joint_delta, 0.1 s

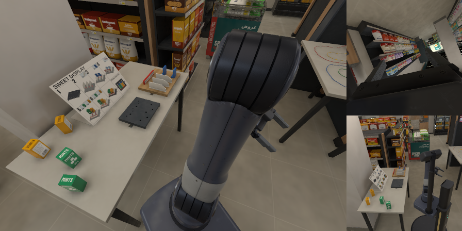R joints 58 18 109 -62 84 -44, 48 -354 1133, -84 -30 -44, 28 -95 13, 110. Torso joints 544. Base. Head -32 49. Camera 6 111 1567, 56 -35 -75, -53 -85 0

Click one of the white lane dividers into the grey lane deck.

R500501500500500500500 B547459540
